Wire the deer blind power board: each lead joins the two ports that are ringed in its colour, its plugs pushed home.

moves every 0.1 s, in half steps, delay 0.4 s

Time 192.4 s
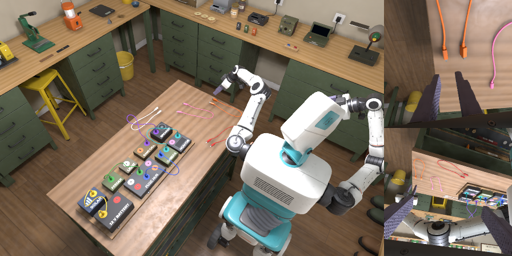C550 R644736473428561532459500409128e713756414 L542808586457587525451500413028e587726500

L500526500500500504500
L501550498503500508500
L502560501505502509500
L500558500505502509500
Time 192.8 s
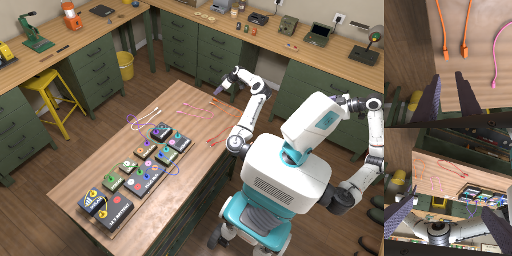C550 R644736473428561532459500409128e713756414 L542809586456586525451501413028e587726500

L501548498
L500538500
L500528500
L500520500
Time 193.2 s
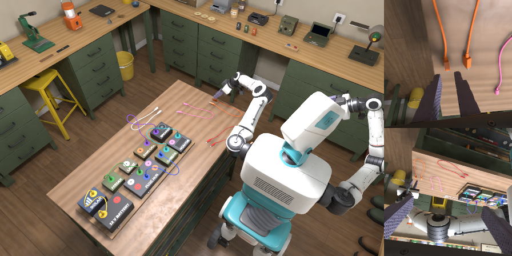C550 R644736473428562532459500409128e713756414 L542819586452583527450500413025e591732500

L500510500
hold
hold
L500502500500500500475
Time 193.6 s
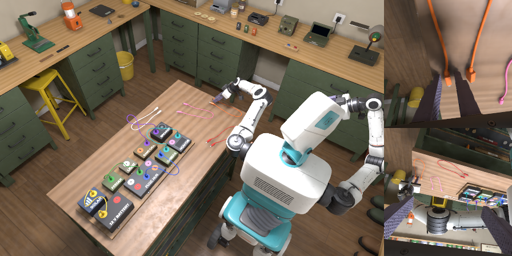C550 R644736473428562532459500409128e713756413 L542827586451582528450499414025e592739501

hold
hold
hold
hold
hold
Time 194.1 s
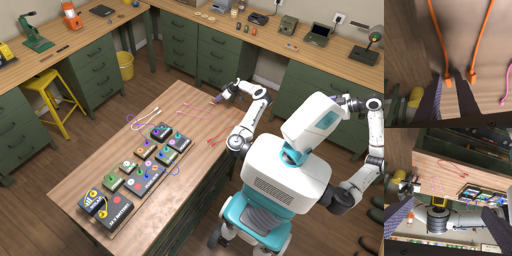C550 R644736473428561532459500409128e713756413 L542828586451582529450500414025e592739501

L494474499499498497500
L485442500496496494500
L472416498489490480500
L462404496483484466500
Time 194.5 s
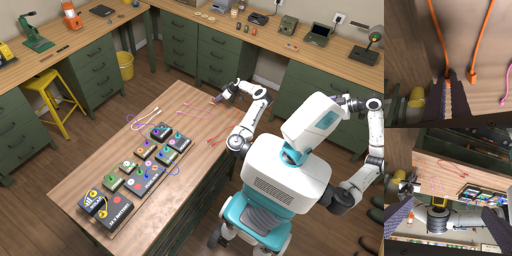C550 R644736473428561532459500409128e713756413 L542828586451582529450500414009e592739501

L450402495480480458500e384456529
L444406492481478459500
L444414473485478460500
L447418447488478464500
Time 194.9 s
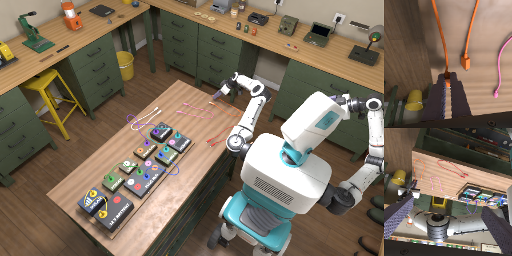C550 R644736473428561532459500409128e713756413 L539817586456586524453500412009e586731502

L451420434490478465500
L454422431490476465500
L457424430492474464500
L461420432494472464500
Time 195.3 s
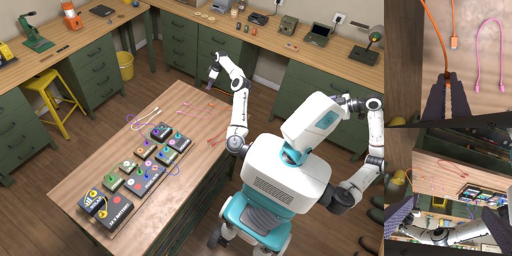C550 R644736473428561532459500409128e713756413 L527796583483598506468500405009e560722507

L466416434495470463500
L469414438497468463500
L472412446500466465500
L476408452504464467500
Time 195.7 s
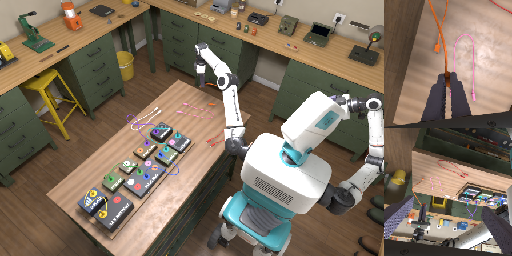C550 R644736473428561532459500409128e713756413 L517778568511599499487501401009e542712500

L479402460506462468500
L477400468507462470500
L466410474508460473500
L448426479512458474500e477484463
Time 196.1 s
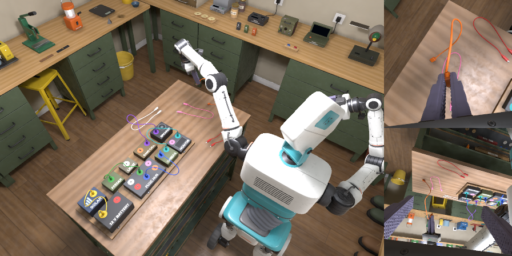C550 R643736473428561532459500409128e713756413 L510758554538592505512500401009e527704490

L423460485513458477500e482502487
L400494492512460483500e473520501
L388518491511462485500e465532504
L385528487512462488500e464534508
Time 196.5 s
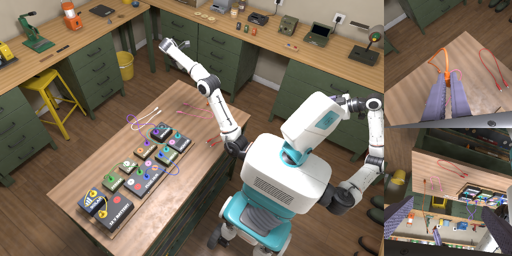C550 R644736473428561532459500409128e713756413 L503737546554580524541500409009e518698477

L387530482510462492500e465538508
L390532477510462493500e465542510
L391534468509464495500e466544507
L398536458508464497500e474538510
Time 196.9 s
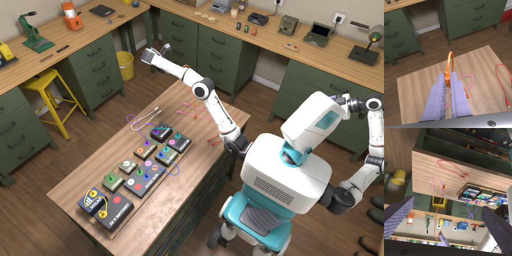C550 R644736473428561532459500409128e713756413 L483733543554569549567499426009e511701475

L427536443508462497500e503512517
L457536430508462497500e529488519
L470538421507460499500
L470546412504456500500
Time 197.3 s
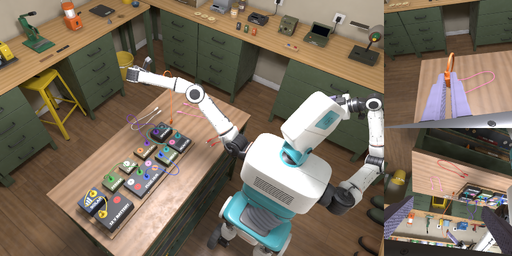C550 R644736473428561532459500409128e713756413 L458740537542561567585499448009e503710477

L467554408503454499500
L466556410501454498500
L467560413500452500500
L470564416500450500500
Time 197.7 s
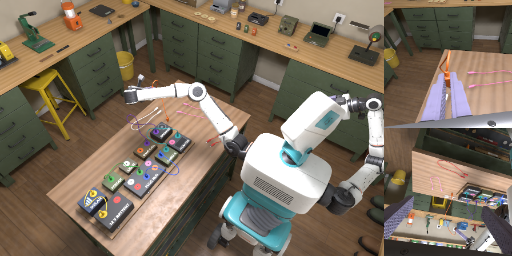C550 R644736473428561532459500409128e713756413 L446748522520555581597500476009e506710480

L471566419498450499500
L471570423496450498500
L473574429496448498500e501530527
L475578434495448498500e503540537
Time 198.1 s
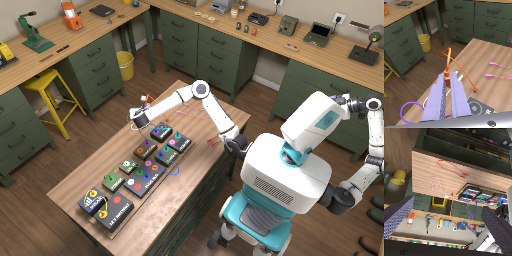C550 R644736473428562532459500409128e713756413 L438760502490552585599500512009e509709482

L477580444495450498500
L482578457495454496500
L488568468495460496500
L494554480495470496500
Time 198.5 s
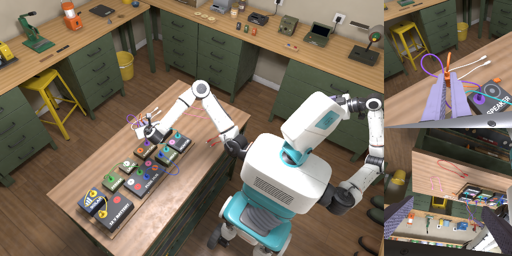C550 R644736473428562532459500409128e713756413 L432775485458553574587500550009e509713485

L498536490497480497500
L500514496
hold
hold
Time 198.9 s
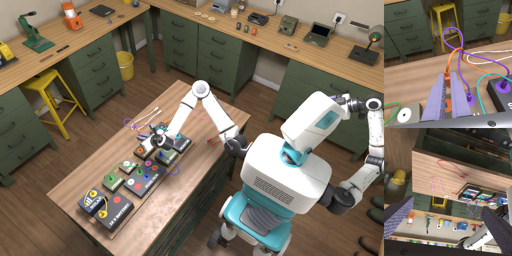C550 R644736473428562532459500409128e713756413 L428792474437556553564500577009e511716490

hold
hold
hold
hold
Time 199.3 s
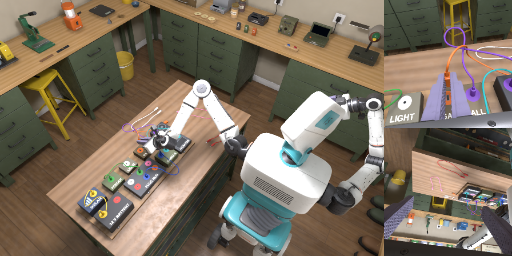C550 R644736473428562532459500409128e713756413 L427797473433558546557500582009e512716491

hold
hold
hold
hold
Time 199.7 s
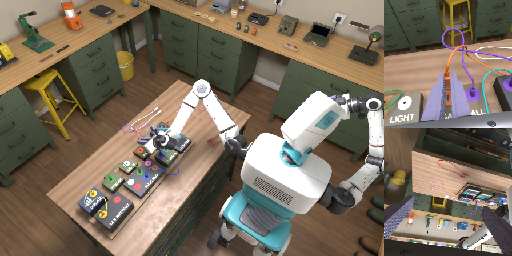C550 R644736473428561532459500409128e713756413 L427797473433558546557500582009e512716491

hold
hold
hold
hold
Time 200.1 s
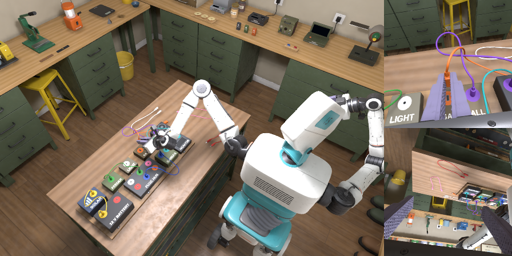C550 R644736473428561532459500409128e713756413 L427797473433558547557500582009e512716491

hold
hold
hold
hold
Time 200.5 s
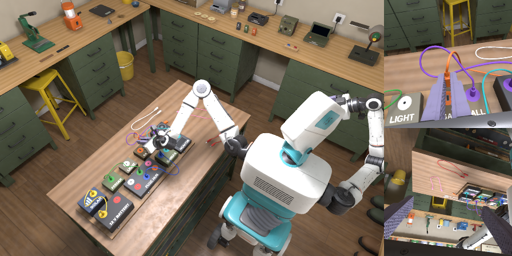C550 R644736473428561532459500409128e713756413 L427797473433558547557500582009e512716491

hold
hold
hold
L502516495
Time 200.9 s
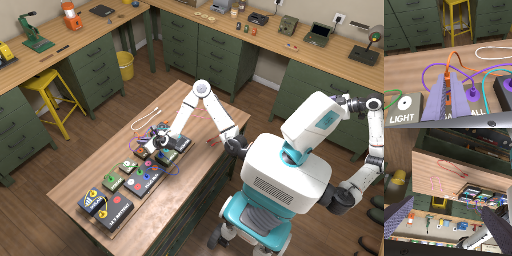C550 R644736473428561532459500409128e713756413 L427797473433558547557500582009e512716491

L504532486502500501500
L505540485
L506542487501500503500
L505536489
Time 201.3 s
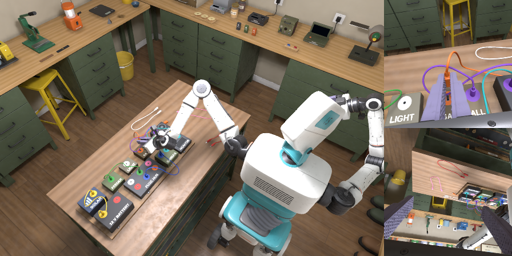C550 R644736473428561532459500409128e713756413 L427797473433558547557500582009e512716491

L505530489
L502524495
L498516499
L494508504
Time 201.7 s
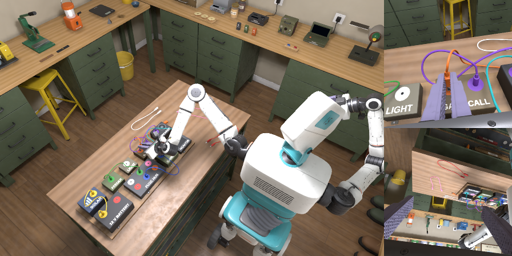C550 R644736473428561532459500409128e713756413 L429806470432557547557500582009e506722489

L490502508
L487500509
L487500509
L488500508
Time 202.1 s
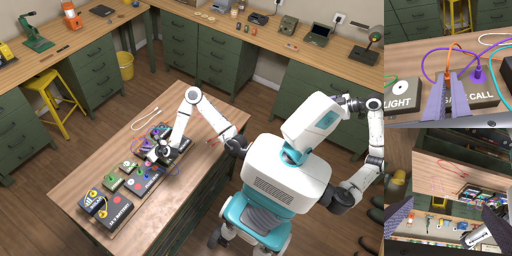C550 R644736473428561532459500409128e713756413 L429810469432557547557500582009e503725488

L490500507
L499500502
L506498496
L504498495
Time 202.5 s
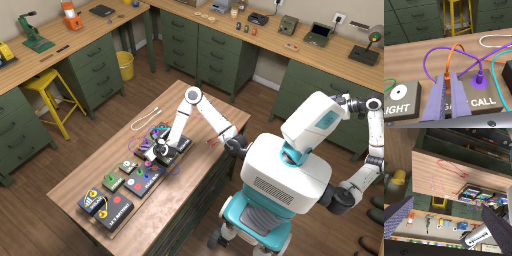C550 R644736473428561532459500409128e713756413 L426811471432557547557500582009e503725488

L501500498
L500508500
L500512500
L501514498
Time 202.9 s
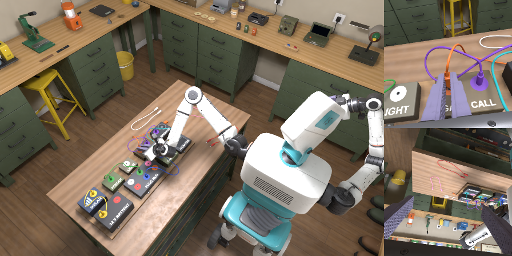C550 R644736473428561532459500409128e713756413 L426810471432557547557500582009e503725489

L500520500
L500524500
L500526500499498497500
L501530498
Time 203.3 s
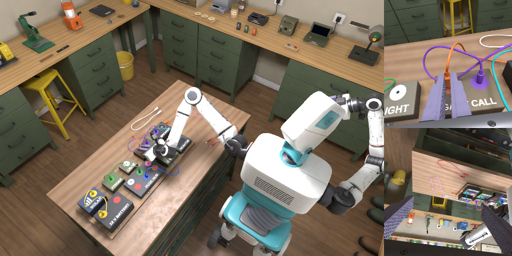C550 R644736473428561532459500409128e713756413 L426811471432556547557500582009e503726488

L501536498
L501540498
L503542499
Le489508491
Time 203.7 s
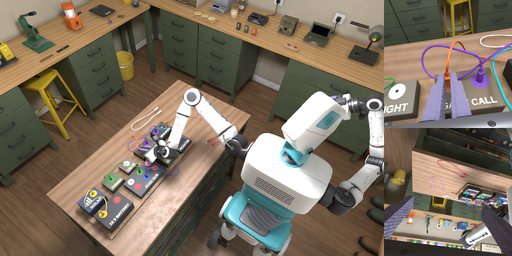C550 R644736473428561533459500409128e713756413 L426812471431554548557500582009e501727488

L503544499
hold
hold
hold
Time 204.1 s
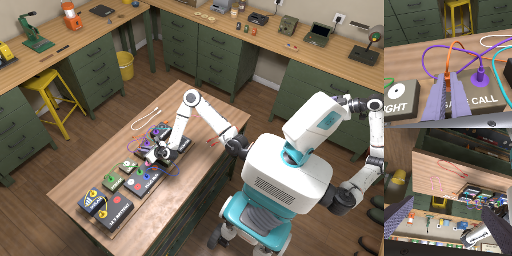C550 R645736473428561533459500409128e713756413 L426813471430553548557501582009e500729488

hold
L500520500498500495500
L500502500501500498519
L499498502500500500500
L499496502
hold
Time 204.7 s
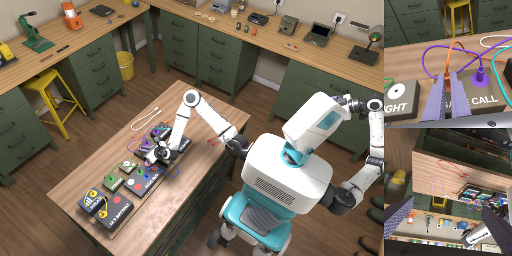C550 R644736473428561533459500409128e713756413 L426813471430552549557500582009e500729487

hold
hold
L503498499
L516486490
